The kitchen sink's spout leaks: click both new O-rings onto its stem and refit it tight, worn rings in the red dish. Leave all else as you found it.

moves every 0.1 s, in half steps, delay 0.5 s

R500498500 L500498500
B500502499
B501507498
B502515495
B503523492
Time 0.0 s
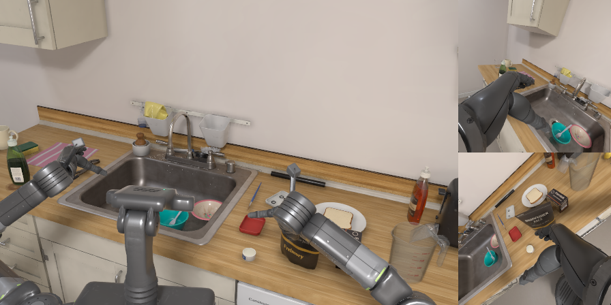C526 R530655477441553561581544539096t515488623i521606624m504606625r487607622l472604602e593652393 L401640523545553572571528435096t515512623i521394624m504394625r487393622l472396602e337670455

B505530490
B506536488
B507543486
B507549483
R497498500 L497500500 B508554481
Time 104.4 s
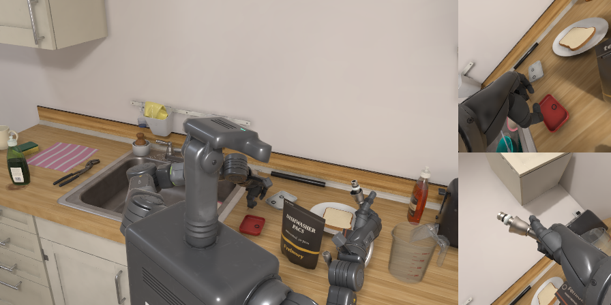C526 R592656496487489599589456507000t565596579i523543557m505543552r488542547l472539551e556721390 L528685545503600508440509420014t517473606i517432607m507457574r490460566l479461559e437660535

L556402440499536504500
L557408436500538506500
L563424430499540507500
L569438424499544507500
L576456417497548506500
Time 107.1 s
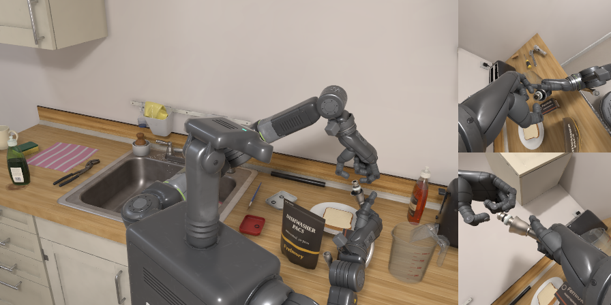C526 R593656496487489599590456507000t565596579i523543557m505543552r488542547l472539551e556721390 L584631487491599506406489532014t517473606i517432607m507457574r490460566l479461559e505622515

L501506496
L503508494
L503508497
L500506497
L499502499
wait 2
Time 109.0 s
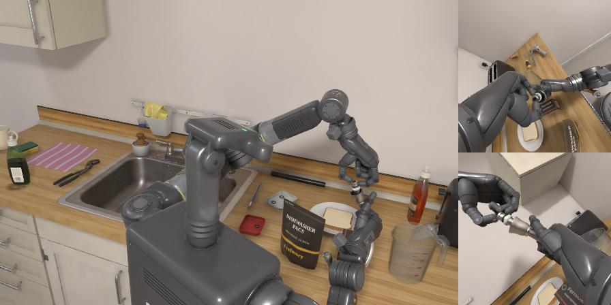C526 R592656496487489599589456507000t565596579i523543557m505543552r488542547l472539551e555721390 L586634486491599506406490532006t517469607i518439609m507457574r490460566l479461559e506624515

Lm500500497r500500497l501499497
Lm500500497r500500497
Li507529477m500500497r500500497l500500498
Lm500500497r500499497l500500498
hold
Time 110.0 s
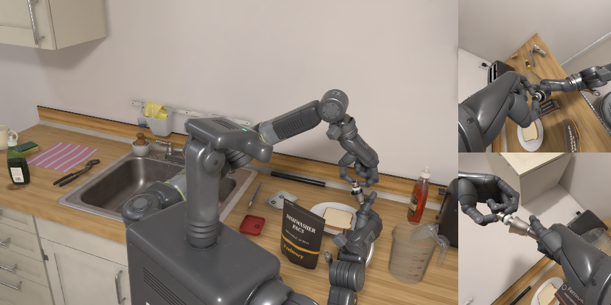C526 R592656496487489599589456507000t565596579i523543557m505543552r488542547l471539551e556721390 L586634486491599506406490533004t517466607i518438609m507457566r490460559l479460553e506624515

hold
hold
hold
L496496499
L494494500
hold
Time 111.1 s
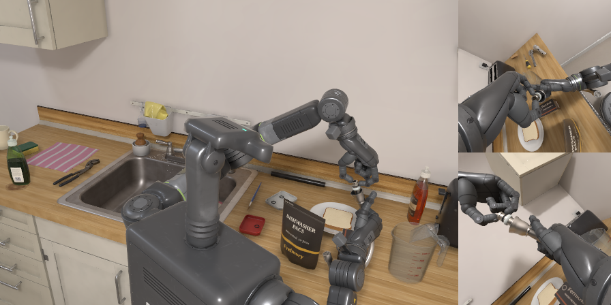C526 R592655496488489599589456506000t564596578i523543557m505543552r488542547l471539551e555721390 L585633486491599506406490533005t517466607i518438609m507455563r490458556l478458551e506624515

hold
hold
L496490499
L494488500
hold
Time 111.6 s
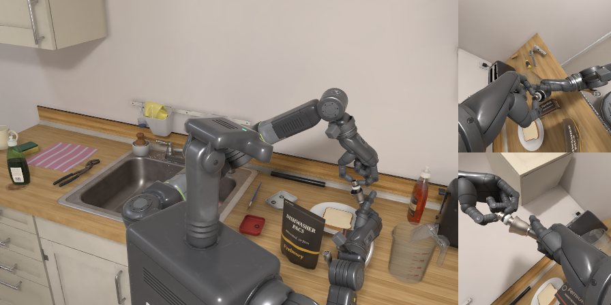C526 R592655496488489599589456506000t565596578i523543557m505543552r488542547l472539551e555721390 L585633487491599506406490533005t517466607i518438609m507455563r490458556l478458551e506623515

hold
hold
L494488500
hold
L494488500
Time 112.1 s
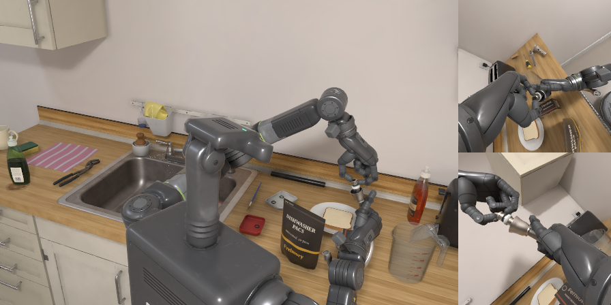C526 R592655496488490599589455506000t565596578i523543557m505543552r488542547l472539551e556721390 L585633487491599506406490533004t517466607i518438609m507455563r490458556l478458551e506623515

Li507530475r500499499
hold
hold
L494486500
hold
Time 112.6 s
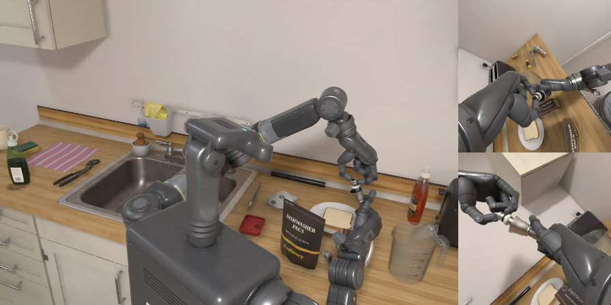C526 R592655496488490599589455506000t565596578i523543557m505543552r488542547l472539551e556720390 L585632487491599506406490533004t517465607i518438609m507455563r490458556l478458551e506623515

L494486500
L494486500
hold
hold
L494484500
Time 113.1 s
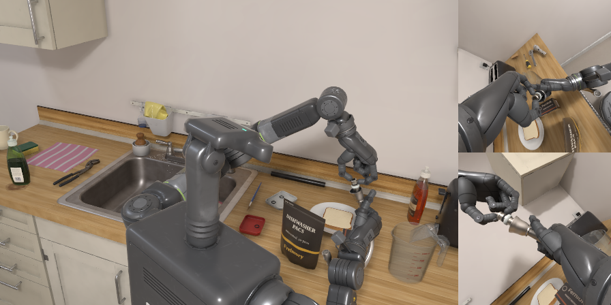C526 R592654496488490599589455506000t565596578i523543557m505543552r488542547l472539551e556720390 L585632487491599506406490533004t517465607i518437609m507455563r490457556l478458551e505623515

hold
L493484499
hold
L494484500
hold
L496486499t504479486i505525482
L499490499t501492495i501510495
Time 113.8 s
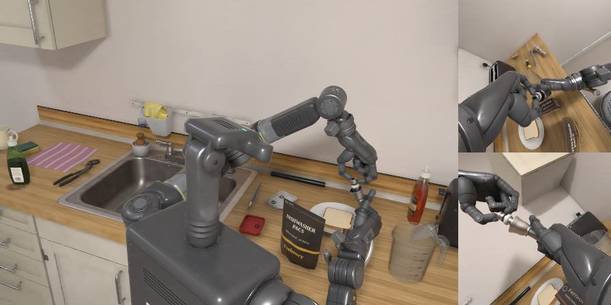C526 R592654496488490599589455506000t565596578i523543557m506543552r488542547l472539551e556720391 L584632487491599506406489533004t517465608i518437609m507455563r490457556l478458551e505623515

L500496497t500501500i500499500
L501502496t500501500
L501506496t500502500i500498500
L503510497t500506500i499497500m500501504r500501502l500501501
L501508499t501505499i500499499m500501506r500502506l501502505
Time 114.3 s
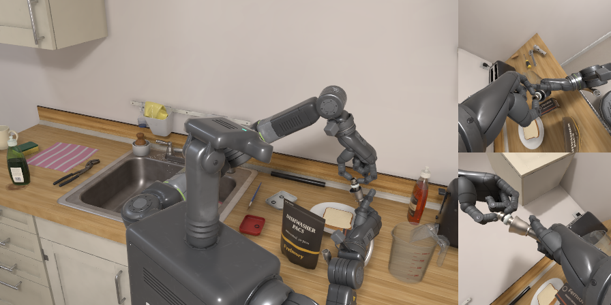C526 R592654496488491599589455506000t565596578i523543557m506543552r488542547l472539551e556720391 L584632487491599506406489533004t517465608i518437610m507455563r490457556l478458551e505623516

Lt501503499m500500506r500501504l500501504
L499500499499500499500i500501499m500500506r500502504l500501503
L499498499497500491500i500501499m500501505r500501505l500500502
L497498500496500487500m500501504
L496498501496500490500r500499503l501500502
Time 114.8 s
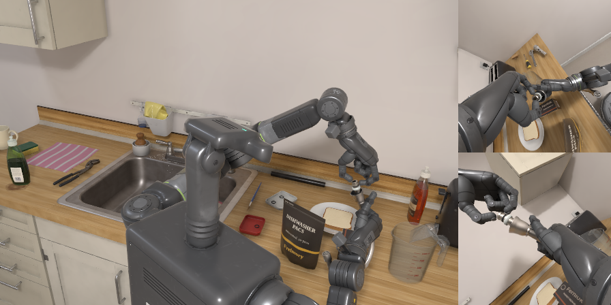C526 R593656496488490599590456506000t565596578i523543557m505543552r488542547l472539551e555721390 L585633486491599506406490533007t517467608i517435610m507455564r490458556l478459551e506623515

hold
Lr500500501l500500502
Ll500500502
L497498497
hold
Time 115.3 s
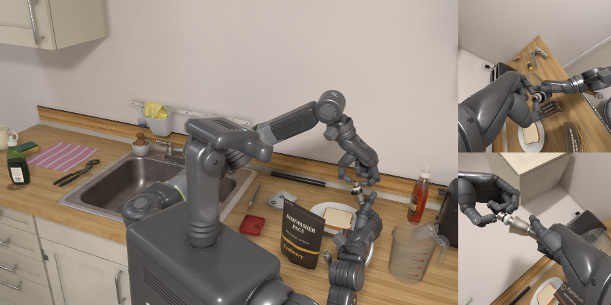C526 R593656496488489599590456506000t565596578i523543557m505543552r488542547l472539551e555721390 L586634486496600505406495533009t518470607i518436608m507457573r490460564l478460556e505626517

Lt500497500i500503500
Lt500495500i501505500
Li501505500
Lt500502500i500501500
Lt500497497i500504497m500500499r500500499
Li501505497m500500498r500499498l501500498
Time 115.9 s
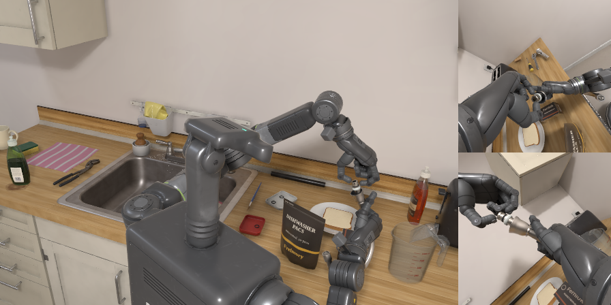C526 R593656496488490599590456506000t565596578i523543557m505543552r488542547l472539551e555721390 L586634486498600503406497533009t518470607i518436608m507457574r490460566l478460559e504626518

Lt501494497i501506497m500500497r500500497
Li501507497r500500497l500500498
Lt500493497m500500498l500500498
Li502508496r500499498
Lt501492496i502509496m500500498
hold
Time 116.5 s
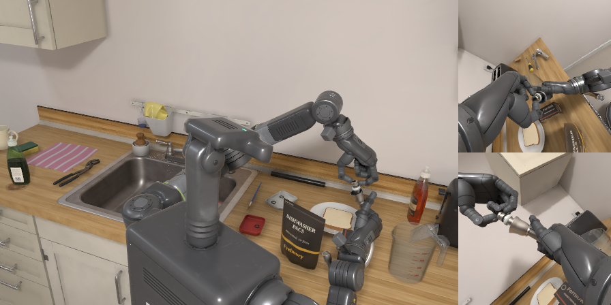C526 R592656496488489599589456506000t565596578i523543557m505543552r488542547l472539551e555721390 L586634486498600503406497533005t518468606i518439608m507457572r490460565l479460558e504626518

Lt501490496i502510495l500500499
hold
Lt500489495i501511494m500500499r500500499
Rl500501498
Lt501488494i502512493l500499499
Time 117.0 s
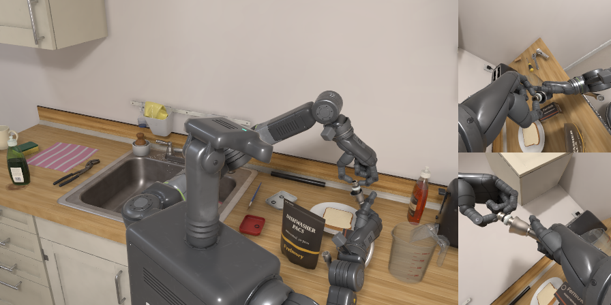C526 R592656496488489599589456506000t565596578i523543557m505543552r488542547l472539551e555721390 L586634486498600503406497533005t518468606i519439608m507456569r490459561l479460556e504626518

hold
Lt501487493i502514492m500499499r500499499
hold
Lt501485492m500500499r500499499l501500499
Li503515491
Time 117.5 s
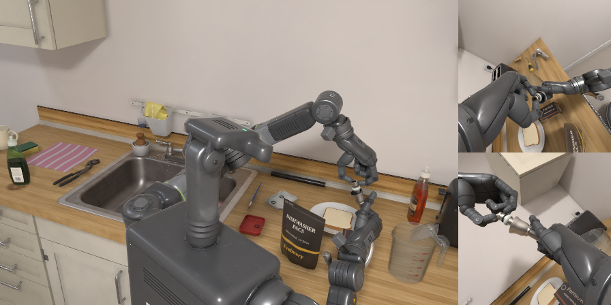C526 R592656496488489599589456506000t565596578i523543557m505543552r488541547l472539550e555721390 L586634486498600503406497533005t517468607i518439608m507457568r490459561l478460555e504626518

L497496500t502484492
L496494499t502484491i503516490
Lt501483491i499516489
L496494499
Lt505482490i504518488m500500499
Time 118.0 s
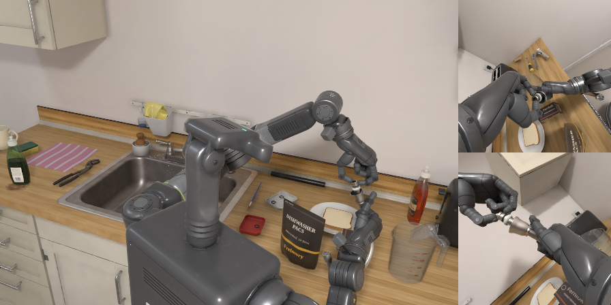C526 R592656496488489599589456506000t564596578i523543557m505543552r488541547l472539550e555721390 L586634486498600503406497533005t517468607i518439608m507456567r490458560l478459554e504626518

hold
Lt505482489i505519487r500500499
L497492500
L494490500t505481489i505520486
Lt505480488i505520485l500500499
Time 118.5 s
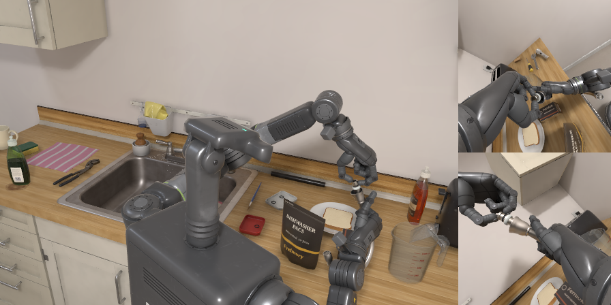C526 R592655496488490599590456506000t564596578i523543557m505543552r488541547l472539550e555721390 L585633486497600503406496533004t516466606i518440609m507456567r490458559l479459553e504626518

hold
Lt505479487i505521484m500499499r499500499l500499499
hold
Lt505478486i505522483
L497490500
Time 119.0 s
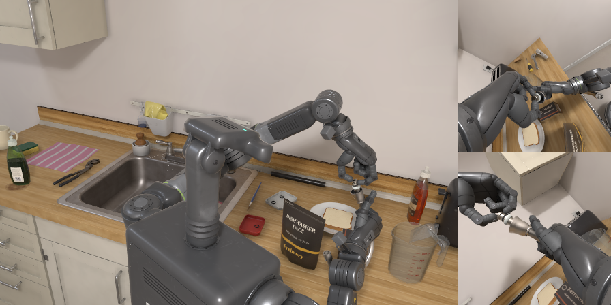C526 R592655496488490599589456507000t564596578i523543557m505543552r488541547l472539550e556720390 L585633486497600503406496533003t516466607i518440609m507456566r490458559l479459553e504626518

L494488500t506477485i505523482m500500499r500499499
hold
Lt506476484i506524481l500500499
hold
Lt506475483i506525479m500500499r500500499
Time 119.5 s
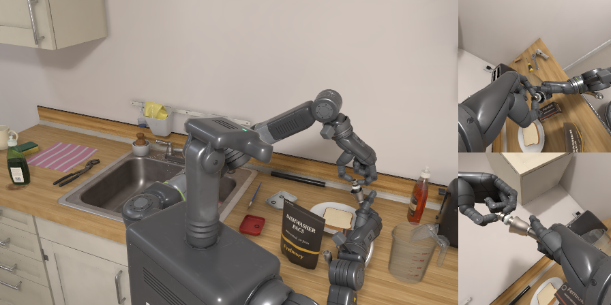C526 R592655496488490599589456507000t564596578i523543557m505543552r488541547l472539550e556720390 L585633486497600503406497533004t516466607i518439609m507455565r490458558l478459552e504626518

L497490500
L496488501
L494486500
hold
hold
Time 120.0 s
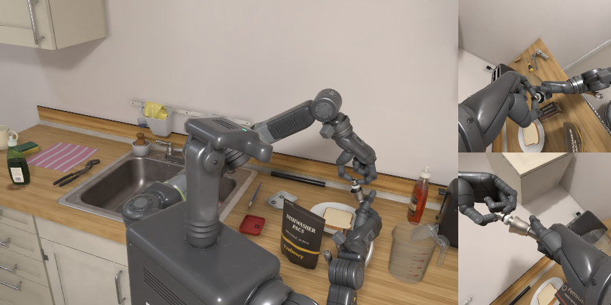C526 R592655496488490599589456507000t564596578i523543557m505543552r488541547l472539550e556720390 L585632486497600503406496533004t516466607i518439609m507455564r490457557l478458551e504626518

L496488501
hold
hold
L499492499
L500496500
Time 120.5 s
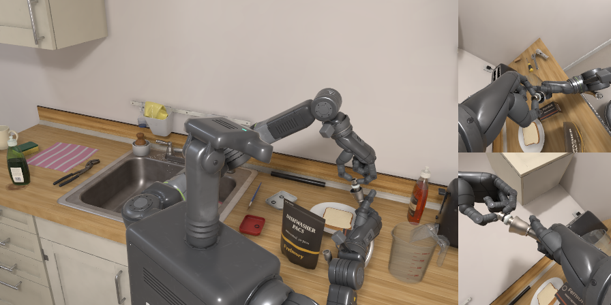C526 R592655496488490599589455507000t564596578i523543557m506543552r488541547l472539550e556720390 L585632486497600503406496533003t516465607i518439610m507455563r490457556l478459551e504626518

L501502499
L501504499
hold
L499498499
hold
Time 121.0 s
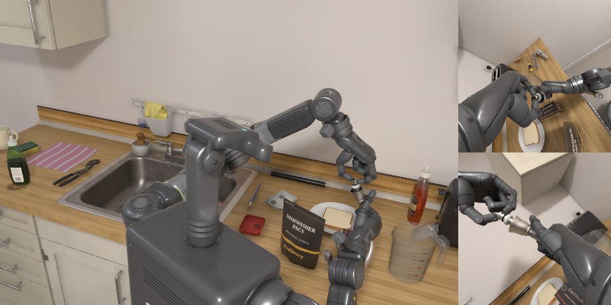C526 R592655496488491599589455507000t564596578i523543557m506543552r488541547l472539550e556720390 L585632486497600503406496533003t516465607i518439610m507455563r490457556l478459551e504626518

hold
R497498497500500500500 L499498499t504486493i503515491
L499500499t500500501i500501500
L500500497t498501500i498499500
Lt497502500i496497500
R497494500 Lt499503500i499497500
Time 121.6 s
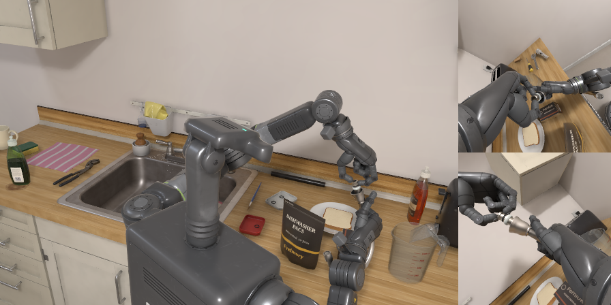C526 R593656496488490599590456507000t564596578i523543557m505543552r488541547l472539550e556721390 L585633486497600503406497533003t516466607i518439610m507455563r490457556l478459551e504626518

Lt500503500i499496500
Lt501505500i499495499m500501504r500501502l500500502
Lt501503499i499497498m500502507r500502506l500501503
Lt501502499m500502507l501503504
Lm499500506l501502505
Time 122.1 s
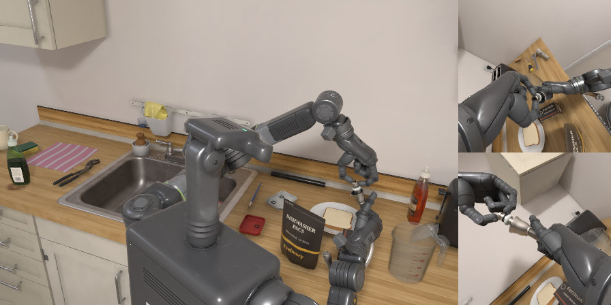C526 R593656496488490599590456507000t564596578i523543557m505543552r488541547l472539550e555721390 L586633486498600503406497533005t516467607i519438610m507455563r490457556l478459551e504626518

Lm499499504r500500502l500500503
Li500501500r500500502l500499503
Lm500500502r500500502l500500502
L496498499497500491500r500500502
L494500500495500483500r500500502
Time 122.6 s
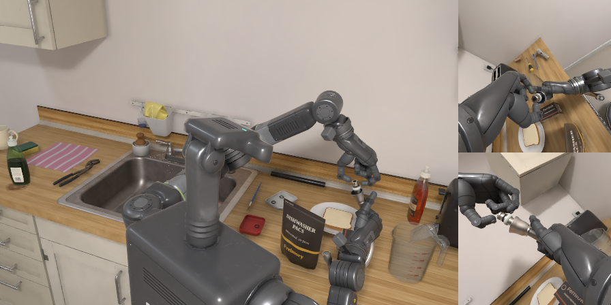C526 R592656496488489599590456506000t564596578i523543557m505543552r488541547l472539550e556721390 L586634486498600503406497533012t516472607i518433608m507457568r490459560l478459554e504626518

L494502503492500474500l501500501e469530531
L494502503489500469500
L494502500489500466500
L496504499488502464500
L497502497486502466500
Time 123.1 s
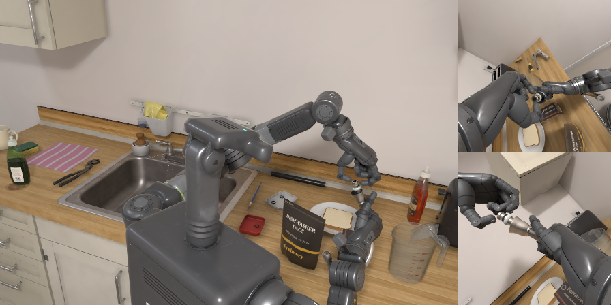C526 R593656496488489599590456506000t564596578i523543557m505543552r488541547l472539550e555721390 L586634486500600503406499533012t517472606i518434608m506457574r490460565l478461559e504627518

L499504499488500467500
L499504499489500472500
L499502499493500479500
L497500497497500489500
L497498497499500496500
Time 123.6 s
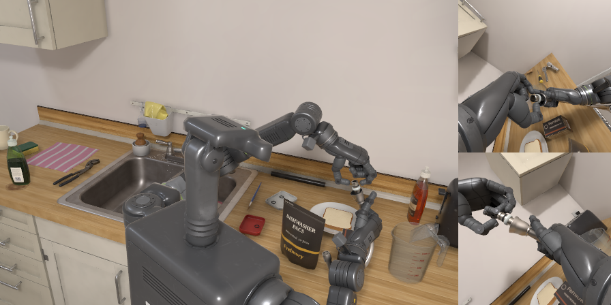C526 R592656496488490599590456507000t564596578i523543557m505543552r488541547l472539550e555720390 L586634486527596494409527532012t517472606i518434608m506457574r490460566l479461560e495639526

hold
hold
hold
L500500500
L503502500
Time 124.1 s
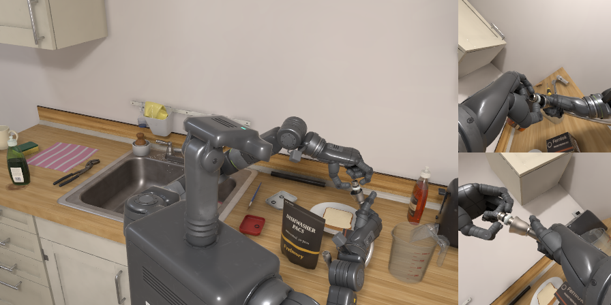C526 R592656496488490599589456507000t564596578i523543557m505543552r488541547l472539550e555720390 L587635486547587487418548529012t517472606i518434608m506457574r490460566l479461560e489650529

hold
hold
hold
hold
hold
L496496499t501495500i501505500
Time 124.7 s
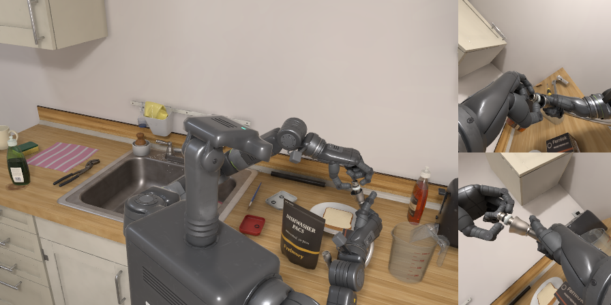C526 R592656496488489599589456506000t564596578i523543557m505543552r488541547l472539550e555720390 L587636486547587486418549529012t517472606i518434608m506457574r490460566l479461560e489651529

hold
L497496497i500505500
Lt500501500i500501500
Lt500498498i500505497m500500499r500500499l500500499
L499498499t501493496i502509495m500500497r500500497l500500497
Lt501489495i502511494
Lt501489495m500500497r500500497l501500497
Lt501487494i502512494m500500497r500500497
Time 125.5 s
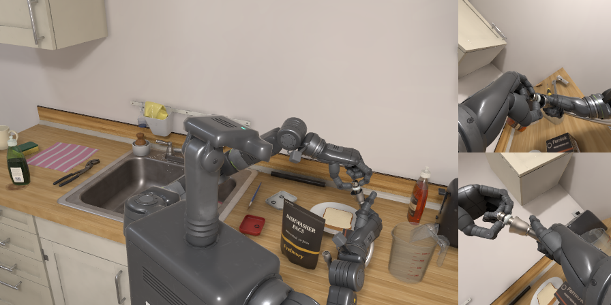C526 R592656496488489599590456506000t564596578i523543557m505543552r488541547l472539550e555720390 L587635486547587486418549529007t517469607i518438609m506457574r490460566l479461560e489651529

Lm500500497l501499498
Li502512494m500500497r500500497l500500498
Lm500500497l500500498
Lm500500497r500499497l500500498
hold
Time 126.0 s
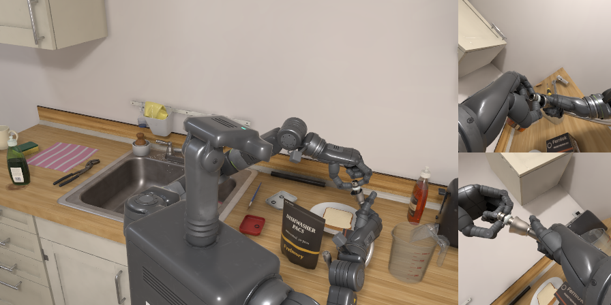C526 R592656496488489599589456506000t564596578i523543557m505543552r488541547l472539550e555720390 L587636486547587486418549529005t518469606i518439607m506457571r490460562l479461556e489651529

Lm500499497r500499498l500499498
hold
hold
Lm500499499r500499499l500499499
hold
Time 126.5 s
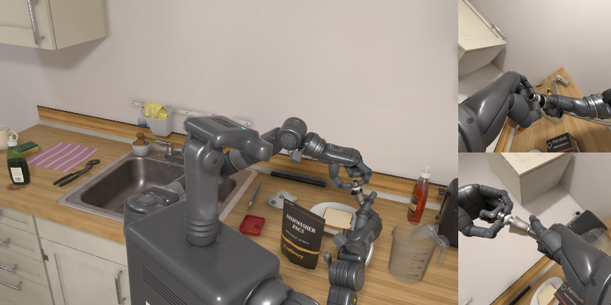C526 R592656496488490599590456507000t564596578i523543557m505543552r488541547l472539550e555720390 L587635486547587486418549529005t517468607i518440608m506457565r490459558l479460553e489650529

hold
L499498496
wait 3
L499496499
L497492500
hold
hold
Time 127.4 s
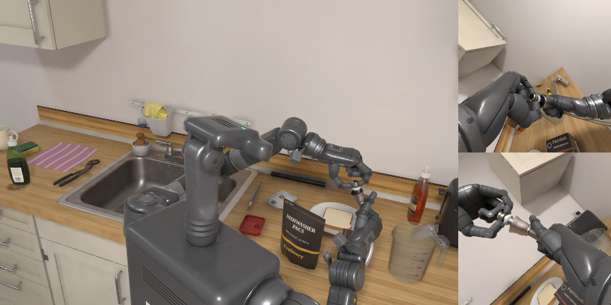C526 R592656496488489599590456507000t564596578i523543557m505543552r488541547l472539550e555720389 L587635486547587486418549529006t517468607i518440608m506455563r490458556l478458551e489650529

hold
L496492499
L496490499
hold
hold
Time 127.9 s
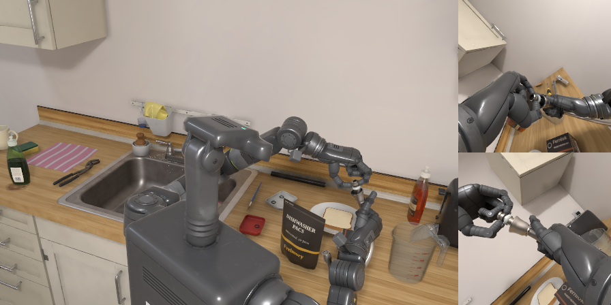C526 R592655496488490599589456507000t564596578i523543557m505543552r488541547l472539550e555720390 L587635486547587486418549529006t517468607i518440608m506455563r490458556l478458551e489650529

hold
L496490499
L493490499
L493490499
Lt501486492i502512494r499499499
hold
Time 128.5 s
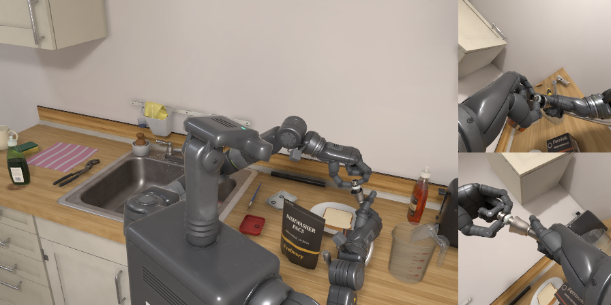C526 R592655496488490599589456507000t564596578i523543557m505543552r488541547l472539550e555720390 L587635486547587486418549529006t518469607i518440608m506455563r490458556l478458551e489650529

hold
L496492499
L496490499
hold
L496490499
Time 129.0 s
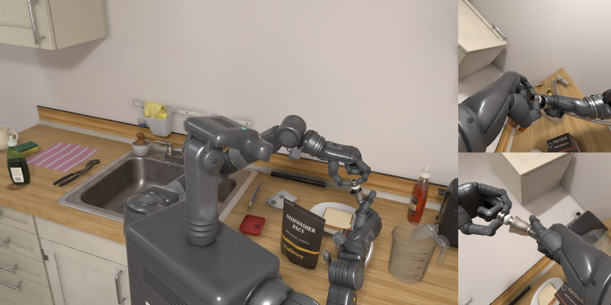C526 R592655496488490599589455507000t564596578i523543557m505543552r488541547l472539550e555720390 L587634486547587486418549529004t517467607i518441608m506455563r490458556l478458551e489650529

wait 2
L494488500t502482488i504517489
L493486499t502480487i504518488
Lt503478486i505520487
hold
Lt503478485
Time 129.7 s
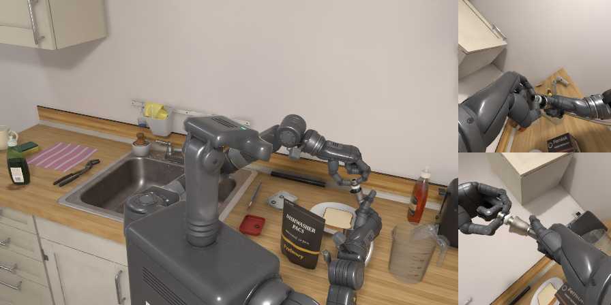C526 R592655496488490599589455507000t564596578i523543557m505543552r488541547l472539550e556720390 L587633486547587486418549529004t517467607i518441609m506455563r490457556l478458551e489649529

hold
hold
L494488500
L493484501
hold
hold
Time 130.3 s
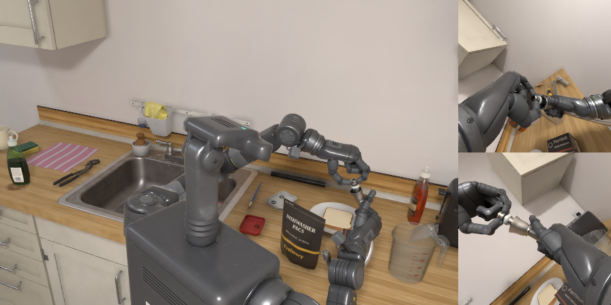C526 R592655496488490599589455506000t565596578i523543557m505543552r488541547l472539550e556720390 L586633486547587486418549529003t517467608i518442610m506455563r490457556l478458551e489649529

hold
L493484499
L492482500
hold
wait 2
L494482500
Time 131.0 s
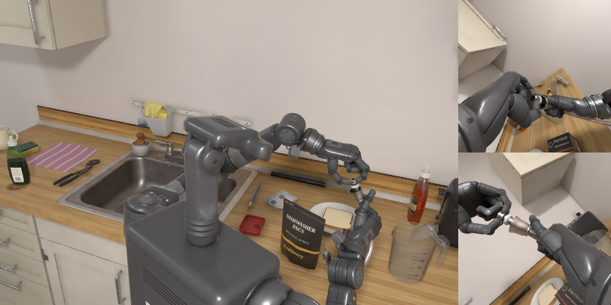C526 R592654496488490599589455506000t565596578i523543557m506543552r488541547l472539550e556720390 L586633486547587486418549529003t517467608i518442610m506455563r490457556l478458551e488649529

L492480500
L492478500
hold
hold
hold
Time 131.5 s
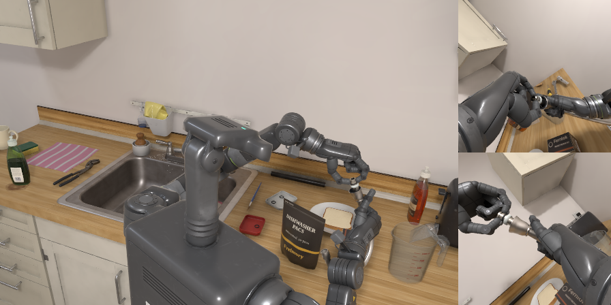C526 R592654496488491599589455506000t565596578i523543557m506543552r488541547l472539550e556720390 L586632486547587486418549529003t517467608i518442610m506455563r490457556l478458551e488649529

L492480500
L492478500
Lt503478485i505520485
L492478500
hold
hold
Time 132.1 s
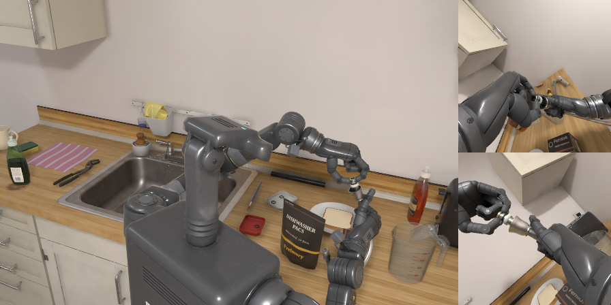C526 R591654496488491599589455506000t565596578i523543557m506543552r488541547l472539550e556720390 L586632486547587486418549529003t518467608i518442610m506455563r490457556l478458551e488648529

L490478501t502479486i504519486
L490476501
Lt502480486i504518486
L492478500t502480487
Lt502480487i503517487
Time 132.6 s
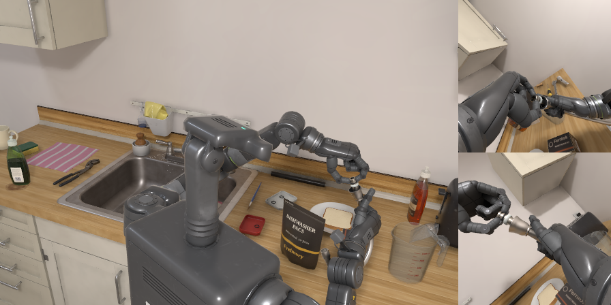C526 R591654496488491599589455506000t565596578i523543557m506543552r488541547l472539550e556720390 L585632486546587486418548529003t518467609i518442610m506455563r490457556l478458551e488648530

hold
Lt502485490
L494482500t502488493i502513490r500500501l500500501
L492480500t501491495i501510492m500500501
L492480500t501494496i501508494m500501503r500501502l501501502
